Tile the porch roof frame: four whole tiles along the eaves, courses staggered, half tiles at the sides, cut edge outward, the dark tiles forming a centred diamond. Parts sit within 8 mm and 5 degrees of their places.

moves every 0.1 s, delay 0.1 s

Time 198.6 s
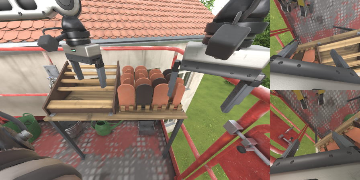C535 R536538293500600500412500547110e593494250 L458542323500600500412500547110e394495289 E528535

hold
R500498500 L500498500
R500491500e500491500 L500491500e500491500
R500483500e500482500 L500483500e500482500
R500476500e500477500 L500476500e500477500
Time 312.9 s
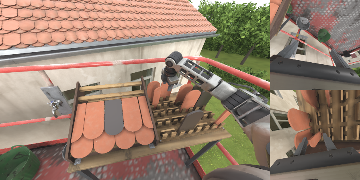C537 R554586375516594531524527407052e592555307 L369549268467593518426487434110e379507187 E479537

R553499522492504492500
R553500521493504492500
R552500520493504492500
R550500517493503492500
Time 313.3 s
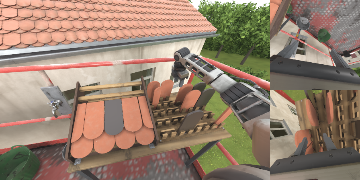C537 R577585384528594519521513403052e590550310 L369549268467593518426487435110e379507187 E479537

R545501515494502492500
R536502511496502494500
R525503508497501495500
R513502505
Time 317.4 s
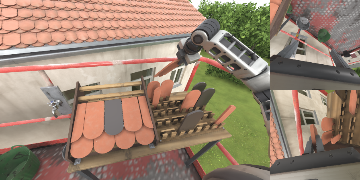C537 R559545378506570572531567432010e605542298 L369548268467593518426486434110e379507187 E479537

R457509487516495509500
R457514486516496509500
R457518485515498510500
R459523483515499510500
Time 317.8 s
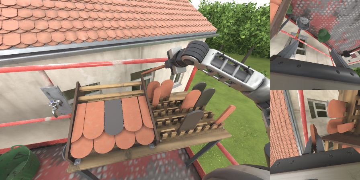C537 R541549373493550586525584453010e606546296 L369548268467593518426486434110e379507187 E479537

R461525482516501509500
R465527481515503508500
R467528480514505508500
R471530478513507507500
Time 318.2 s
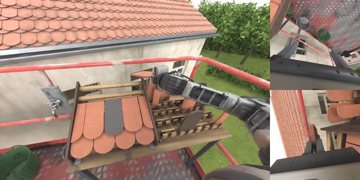C537 R524561365490529595513595472010e598561298 L369548268467593518426487434110e379507187 E479537

R474531477513508505500e466542493
R477532475513510504500e463540490
R480532473512513504500e461538487
R485530472510514503500
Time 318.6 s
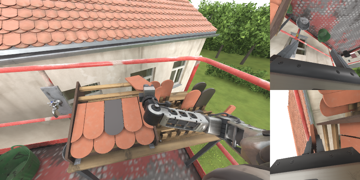C537 R514573357499513599504599487010e583581295 L369549268467593518426486434110e379507187 E479537

R489526474509513502500e466529479
R494522478507511501500e474526475
R497517483505508500500e482520476
R499509491503504500500e491511485
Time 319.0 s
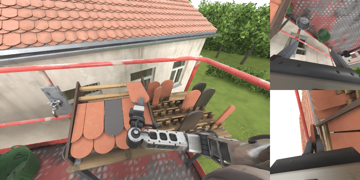C537 R508588344521500598499600500010e568594286 L369549268467593518426486434110e379507187 E479537

hold
hold
hold
hold
hold
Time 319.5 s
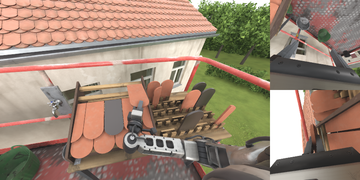C537 R507591342524499597499600501010e566597282 L369549268467593518426487434110e379507187 E479537

R500498499
R501497499
hold
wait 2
R502507504502500500500
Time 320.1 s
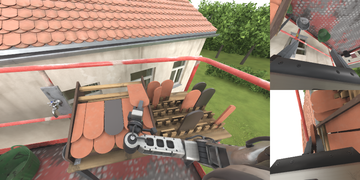C537 R507590342524499597499600501010e566597282 L369549268467593518426486434110e379507187 E479537

R504514507503501500500
R503517507
R501514504502500500500
R501511500
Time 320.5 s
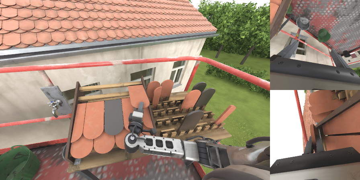C537 R508596344525498597500600502010e566597282 L369549268467593518426486435110e379507187 E479537

R503508498501500500540
R502504499501500500540
R501502499501500500522
hold
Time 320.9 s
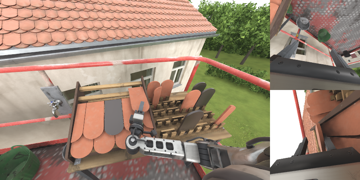C537 R509599344525497597500600503051e567597281 L369549268467593518426487434110e379507187 E479537

hold
hold
R500507501492500499500
R500514501484500497500
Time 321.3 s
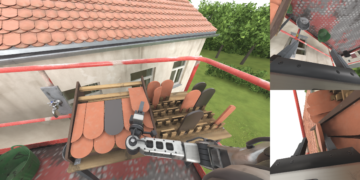C537 R509600344525498597500600503053e567597281 L369549268467593518426487434110e379507187 E479537

R501516493481499497500
R503515483481499497500e503501495
R505514476481500496500e502504490
R507511476482500496500e501507481
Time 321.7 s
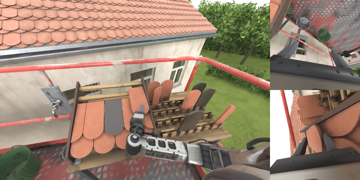C537 R510606340524523594504597475053e568598279 L369549268467593518426487434110e379507187 E479537

R515501489485500498500e509502486
R525489506488499499500
R535483518490499499500
R540482521489500499500
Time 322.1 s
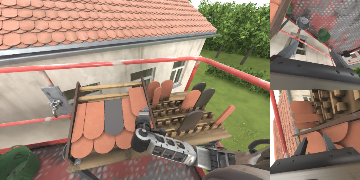C537 R516606337524540588507590457052e572598275 L369549268467593518426487434110e379507187 E479537

R542482521488500498500
R543483522488500498500
R544484522488500498500
R544485521487500499500
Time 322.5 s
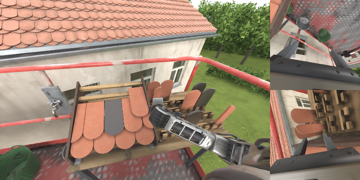C537 R537598347525556579510580441052e586590279 L369549268467593518426487435110e379507187 E479537

R544486520487500499500e531468510
R545488519487501498500e529466510
R546489519486501497500
R546490518485501498500
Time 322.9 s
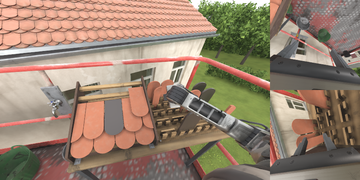C537 R553592355527567569511569428052e599577283 L369549268467593518426487435110e379507187 E479537

R547491517485501498500
R548491517485501498500
R548492516485501498500
R548494515485501497500
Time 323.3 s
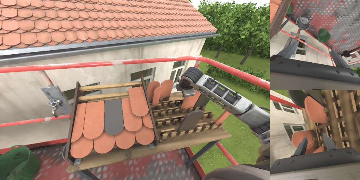C537 R576587363530581550512548413052e606565285 L369548268467593518426487434110e379507187 E479537

R549495514486500497500
R550495514486500497500
R550496513486500497500
R550497513487500497500
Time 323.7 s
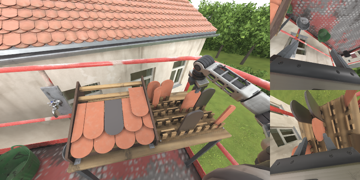C537 R598585369534589531513528405052e608557288 L369548268467593518426487434110e379507187 E479537

R551499512488500496500
R551500511488499496500
R547501510489498496500
R542501509491498497500
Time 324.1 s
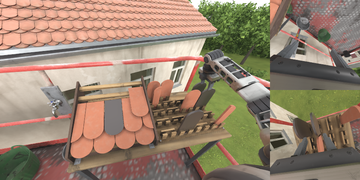C537 R619585374537592514515509402052e604553296 L369548268467593518426487435110e379507187 E479537

R533503507494498497500
R524504505496498497500
R513503503
hold
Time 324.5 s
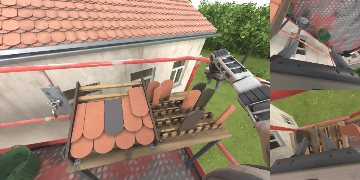C537 R632586376539592507517500402052e599549302 L369548268467593518426487435110e379507187 E479537

hold
R500500500
hold
hold
R500500501
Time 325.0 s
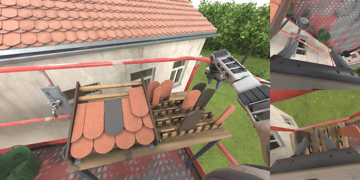C537 R632586377540591507518500402052e599549303 L369548268467593518426487434110e379507187 E479537

R500501501
hold
hold
hold
R500518500
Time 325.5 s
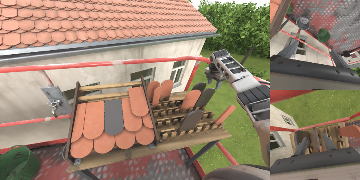C537 R632586377540591507518500402052e599549303 L369548268467593518426487434110e379507187 E479537

R500535500
R500536500
R500526500
R500514500
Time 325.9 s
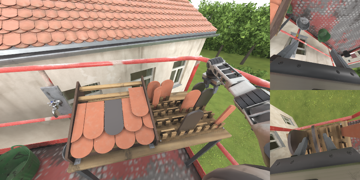C537 R632597377540591507518500402052e598553302 L369548268467593518426486435110e379507187 E479537

hold
hold
R500499500500500500460
R500499500500500500460
